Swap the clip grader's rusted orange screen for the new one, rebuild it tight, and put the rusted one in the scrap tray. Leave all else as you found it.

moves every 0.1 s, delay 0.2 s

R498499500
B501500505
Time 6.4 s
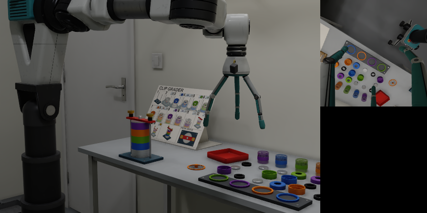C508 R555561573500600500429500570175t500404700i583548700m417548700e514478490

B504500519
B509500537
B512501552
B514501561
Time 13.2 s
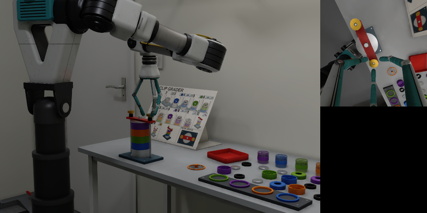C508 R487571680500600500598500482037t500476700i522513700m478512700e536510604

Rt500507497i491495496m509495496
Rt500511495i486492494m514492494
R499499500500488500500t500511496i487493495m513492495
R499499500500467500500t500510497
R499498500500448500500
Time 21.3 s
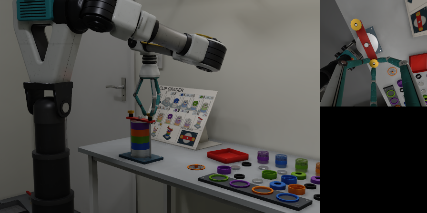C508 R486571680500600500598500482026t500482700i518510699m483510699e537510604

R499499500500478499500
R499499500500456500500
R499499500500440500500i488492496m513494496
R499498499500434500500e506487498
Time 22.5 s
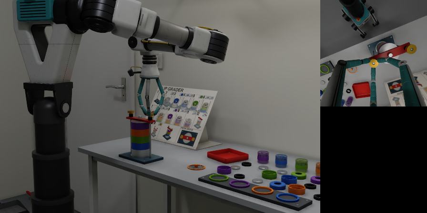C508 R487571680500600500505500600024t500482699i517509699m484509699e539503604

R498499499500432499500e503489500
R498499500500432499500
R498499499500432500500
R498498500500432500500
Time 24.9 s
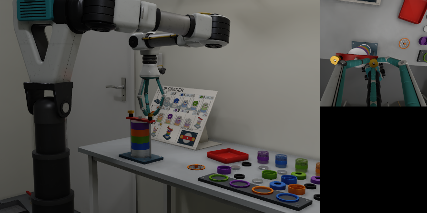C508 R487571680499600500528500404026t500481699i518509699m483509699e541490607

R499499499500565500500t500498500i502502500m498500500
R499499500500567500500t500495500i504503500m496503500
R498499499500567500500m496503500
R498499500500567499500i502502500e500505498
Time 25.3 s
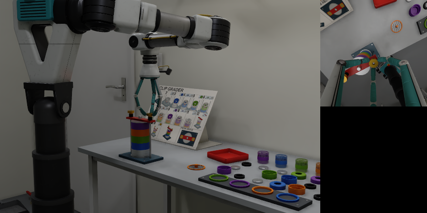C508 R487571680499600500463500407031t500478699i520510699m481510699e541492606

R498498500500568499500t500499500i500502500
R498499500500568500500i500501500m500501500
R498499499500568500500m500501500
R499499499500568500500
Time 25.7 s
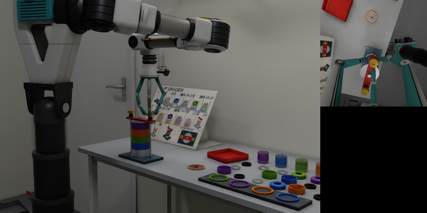C508 R487571680500600500408500462039t500474699i523513699m477512699e541494606

R499499499500568500500e500507496
R498499500500568500500
R499499500500568500500
R499499500500567500500
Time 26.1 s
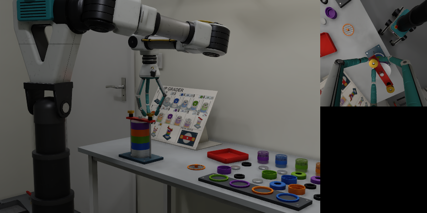C508 R487571680500600500408500540039t500474699i523513699m477513699e540497605

R499499500500567500500
R498499500500568500500e499507497
R498499499500568500500
R498498499500568500500
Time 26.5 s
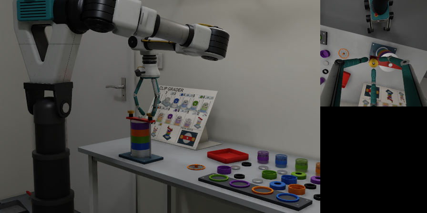C508 R487571680500600500465500594039t500474699i523513699m477513699e540500605

R498499499500568500500
R499499500500568500500
R499499500500568500500e499508496
R499499500501567500500
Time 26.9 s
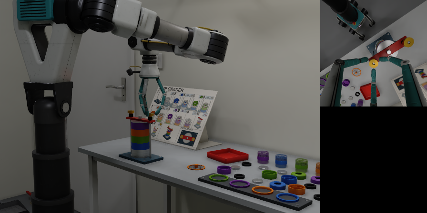C508 R486571680500600500543500590039t500474699i523513699m477513699e539503605

R499499499500567499500
R498499499500568500500
R498499499500564500500e498509497
R498499500500546500500
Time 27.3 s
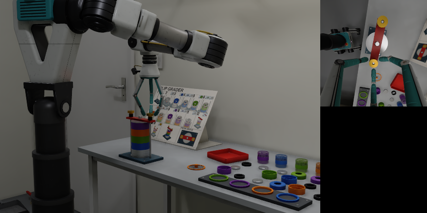C508 R487571679500600500595500532039t500474699i523513699m477513699e538507604

hold
hold
hold
hold
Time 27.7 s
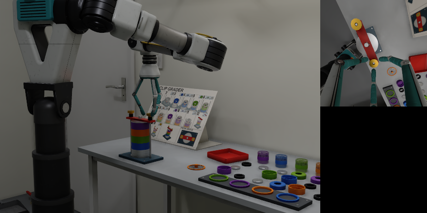C508 R487571680500600500598500483039t500474699i523513699m477513699e537509604

Rt500502500i497499500m502499500
Rt500508500i493496500m507496500
Rt500501500i498499500m502499500
Rt500506499i493496498m507496498
Rt500504500i497498500m503498500
Rt500504500i496498500
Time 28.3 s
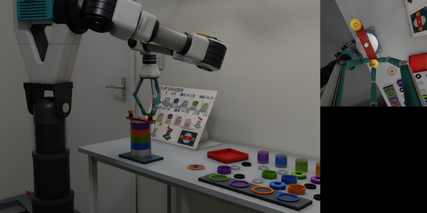C508 R487571680500600500598500482029t500479699i518510700m482511699e537509604

Rt500500499i498499500m501499500
Rt500504498i493496497m507496497
Rt500509497i488493495m512493495
Rt500510497i487492495m513493495
R498498499500497500500
R498498499500478500500
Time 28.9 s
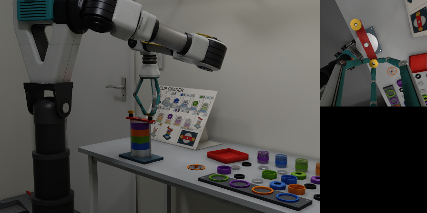C508 R487571680500600500598500483025t500481699i516509699m484509699e537509604

R499498499500457500500
R499498499500440500500
R498498499500434499500e505488499
R498498499500433500500
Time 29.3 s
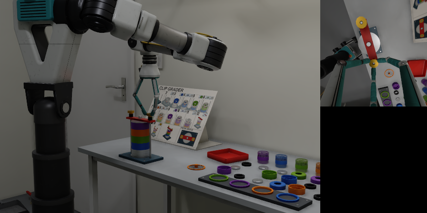C508 R487571680500600500600500504024t500482698i516510699m484509699e537508604

R499498500500432500500
R499498500500432500500
R499498500500432500500
R499498500500432500500e504488499
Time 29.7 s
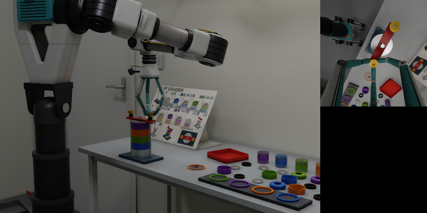C508 R486571680500600500575500566024t500482698i516510699m483509699e538505605

R499498500500432500500
R499498500500432500500
R498498500500433500500t500508498m513495496
R498498500500433500500
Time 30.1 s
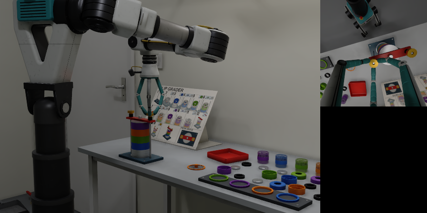C508 R487571680500600500505500600024t500482698i516510699m484509699e539501605

R498498500500432500500e503490499
R498498499500432500500
R498498499500432500500
R498498499500432500500
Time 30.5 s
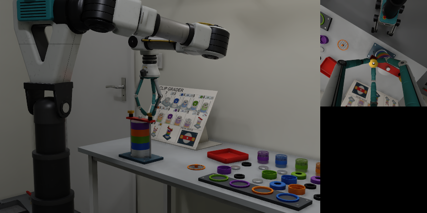C508 R487571680500600500425500566024t500481698i516509699m484509699e540499605

R498498500500432500500e503490499
R498498500500432500500
R498498499501432500500
R498498499501432500500
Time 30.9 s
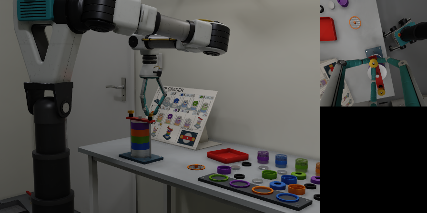C508 R487571680499600500400499502024t500481699i516509699m484509699e540496606

R498498499500432500500
R498498500500432499500e502490500
R498498500500432499500
R498498500500432500500
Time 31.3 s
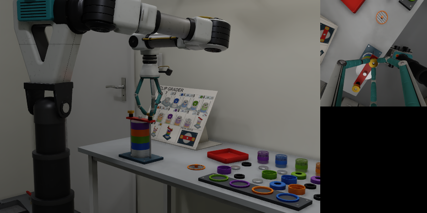C508 R487571680499600500437500422024t500481699i516509699m484509699e541493606

R498498499500436500500
R499498499500455500500
R498498499500476500500
hold
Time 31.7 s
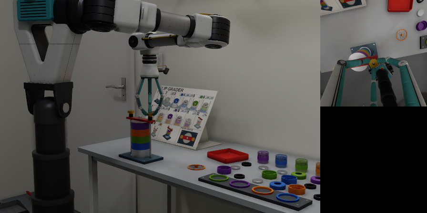C508 R487571680500600500511500401024t500481699i516509699m484509699e541490607

R498499500500498500500
hold
hold
R498498499500501500500t500504499i494496498m506497498
